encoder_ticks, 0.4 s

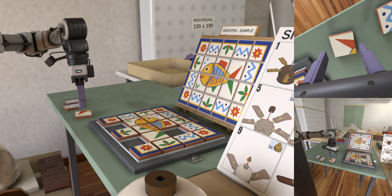R joints -45 84 84 139 -90 -98 111, 532 -129 50, 0 0 -100, 41 91 0, 60. Torso joints 616. Base. Camera 181 -928 285, 59 77 -26, 79 -62 -4
1536,3006,3009,3628,1022,932,3307,60,616,0,0,2048

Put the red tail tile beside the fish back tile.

1534,3001,3019,3628,1032,934,3309,60,615,0,0,2048
